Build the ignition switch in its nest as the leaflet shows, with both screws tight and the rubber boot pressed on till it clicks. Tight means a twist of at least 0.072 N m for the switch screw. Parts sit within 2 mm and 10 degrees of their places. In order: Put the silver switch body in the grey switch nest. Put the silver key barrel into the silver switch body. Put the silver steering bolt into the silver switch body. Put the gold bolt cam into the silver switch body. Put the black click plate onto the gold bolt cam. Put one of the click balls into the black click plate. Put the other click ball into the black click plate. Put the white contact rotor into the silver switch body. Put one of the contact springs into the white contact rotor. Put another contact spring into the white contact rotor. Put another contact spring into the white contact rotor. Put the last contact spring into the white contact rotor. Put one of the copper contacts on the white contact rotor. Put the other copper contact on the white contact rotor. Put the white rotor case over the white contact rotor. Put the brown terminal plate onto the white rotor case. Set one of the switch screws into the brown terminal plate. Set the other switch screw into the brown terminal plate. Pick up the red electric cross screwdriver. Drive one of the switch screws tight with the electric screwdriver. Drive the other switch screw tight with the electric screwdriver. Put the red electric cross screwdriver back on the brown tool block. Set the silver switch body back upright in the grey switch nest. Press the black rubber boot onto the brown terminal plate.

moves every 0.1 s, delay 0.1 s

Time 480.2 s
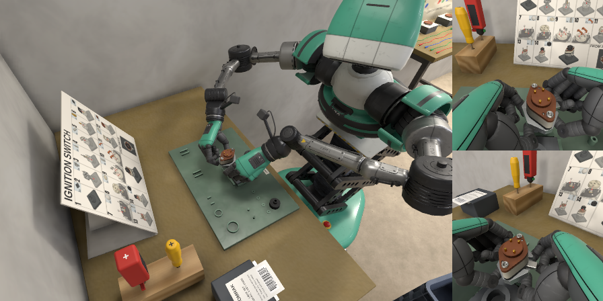C548 R494671389542578453430495429001t518535606i518559608m506544574r490540566l479539559e511646512 L500671383453579539569505572001t518465607i518441608m506456574r490460566l479461559e603615327

R514499507500510500500 L511499504500511500500
R515501507500511500500 L511500504500511500500t500499499
R515501506500511500500 L511500503500511499500t500499499
R515500506500511500500 L510500503500510499500i500500501
R513499506500510500500 L509499503500510500500
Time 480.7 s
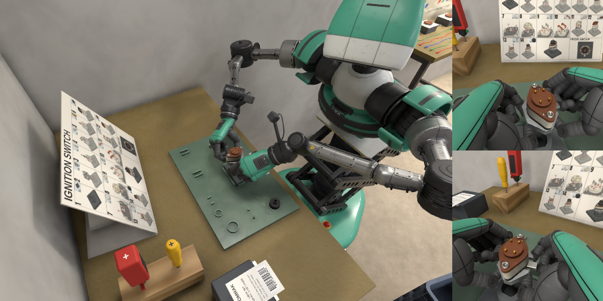C548 R501671391534578447419495441001t517535606i518559608m506544574r490540566l479539559e513645516 L505672385461580546581505559001t517465606i518441608m506456574r490460566l479461559e608615325

R512500506500508500500t501501499 L509499503500509500500
R509500504500506499500 L507500503500507500500t501499499
R506499502500504500500 L505500502500504500500i500500499
R503499501501502500500t500501500 L503499501500502500500
hold
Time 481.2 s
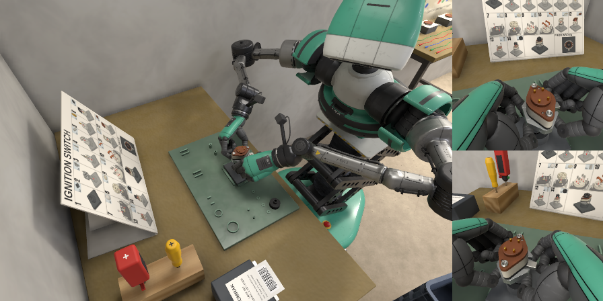C548 R506671394527577442412495453001t518536605i518558608m506544574r490540566l479539559e514646518 L509672386468580551588505548001t518464605i518441608m506456574r490460566l479461559e612615323

hold
Ri500500501
hold
L500499500501500499500
R500498500501500499500 L500499500501500498500i500501499
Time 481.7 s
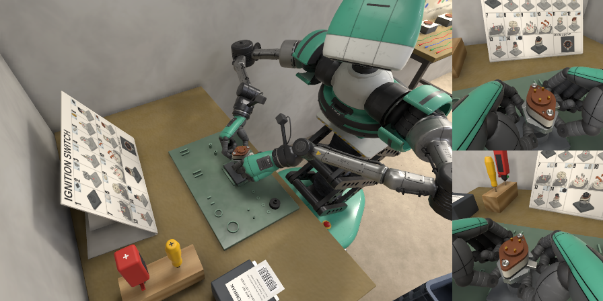C548 R506671394527578443412496453001t518536606i518559609m506544574r490540566l479539559e514646518 L509672386468580551588505547001t518464605i518441608m506456574r490460566l479461559e612615323

R500498500502500498500i500499499 L499498500502500498500
R499498500502500497500 L499498501502500498500
R499498500502500497500 L499499500502500497500
R499499500502500497500t500499500 L499499500502500497500e496493503
Ri500500499
